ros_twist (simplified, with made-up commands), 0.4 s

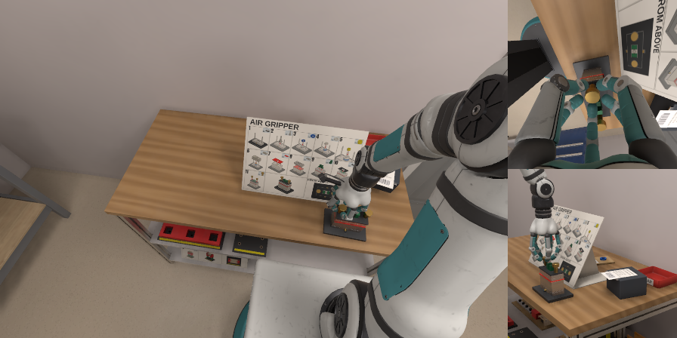R 411 -34 136, -1 0 -100, 37 -93 0, 32, tips 0 -24 146, 23 -8 147, 15 19 147, -14 19 146, -23 -7 147. Base. Camera 13 199 867, 56 9 -82, 16 -99 0

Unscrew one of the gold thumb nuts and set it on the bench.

twist: {linear: {x: 0.001, y: 0.000, z: 0.000}, angular: {x: -0.01, y: -0.01, z: -1.93}}
gripper: {position: 0.032}
thumb: {thumb_x: 0.000, thumb_y: 0.000, thumb_z: 0.000}
index: {index_x: 0.000, index_y: 0.000, index_z: 0.000}
middle: {middle_x: 0.000, middle_y: 0.000, middle_z: 0.000}
ring: {ring_x: 0.000, ring_y: 0.000, ring_z: 0.000}
little: {little_x: 0.000, little_y: 0.000, little_z: 0.000}
cmd_vel: {linear: {x: 0.000, y: 0.000}, angular: {z: 0.000}}
